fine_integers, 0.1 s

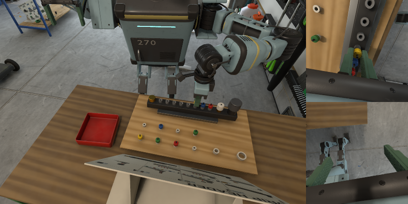R 253 -350 324, 0 0 -100, 0 -100 0, 110. L 441 184 91, 1 0 -100, -99 14 -1, 17. Base. Camera 942 42 629, -67 -5 -74, -7 100 -1
25288,-35034,32413,-31412,8,-5,11000,44081,18416,9129,-20575,23683,-51,1655,0,0,0

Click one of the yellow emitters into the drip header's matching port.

25282,-35031,32415,-31408,8,-4,11000,44084,18416,8529,-20590,23689,-35,0,-4,8,0
